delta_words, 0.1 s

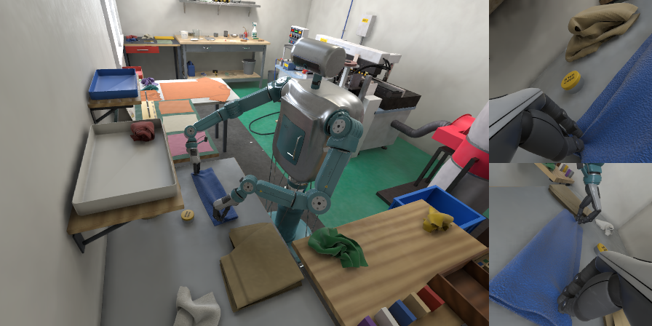R -204 829 1008, 2 100 -5, 26 -6 -96, 0, tips 14 41 125, 21 46 124, 5 53 127. L -46 829 701, -5 100 -1, 96 5 28, 0, tips 15 -38 125, 21 -52 126, 2 -49 125. Base. Camera 860, 4 59 80, 100 -7 0

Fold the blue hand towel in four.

R left 3 down 3 ccw 1t505534483i498481490m500487493 L left 2 down 3 near 3 ccw 1t505466483i498524488m503509494
